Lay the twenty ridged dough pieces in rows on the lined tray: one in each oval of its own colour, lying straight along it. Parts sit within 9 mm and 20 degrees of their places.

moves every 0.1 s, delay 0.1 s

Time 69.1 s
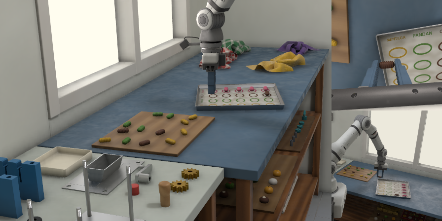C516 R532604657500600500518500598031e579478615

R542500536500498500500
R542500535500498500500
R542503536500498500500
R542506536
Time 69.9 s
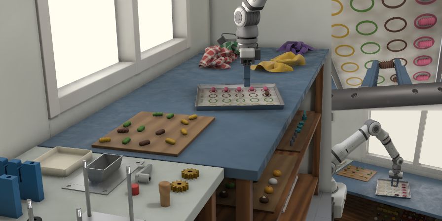C516 R567608688499600500512500599031e597482632

R509510508
hold
hold
hold
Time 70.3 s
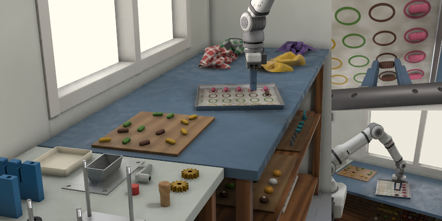C516 R572613693500600500511500599031e599486636

hold
R500505499
R500511499
R500513500
R500510501
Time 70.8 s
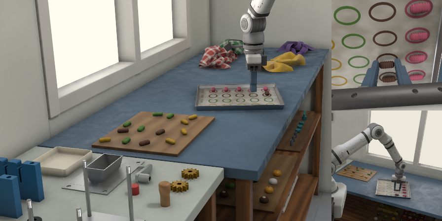C516 R572614692500600500511500599031e598487636

R500505500
R500503500500500500510
R500501500
hold
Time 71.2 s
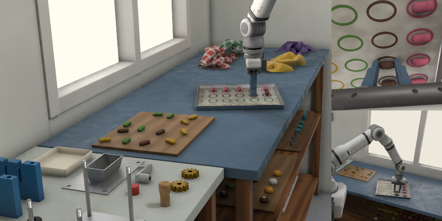C516 R572618693500600500511500599031e598489638

hold
hold
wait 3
R500488500
R499477498
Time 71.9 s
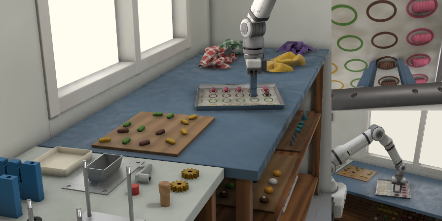C516 R572618693500600500511500599041e598489638

R492471491500501500500
R483475481500504500500
R472481470500506500500
R465486462500507500500
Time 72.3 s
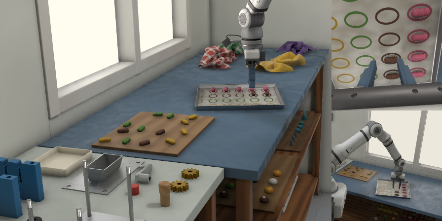C516 R569608689500600500513500599041e597482632

R461492457500507500500
R461497457500507500500
R461499457500507500500
R461500457500507500500
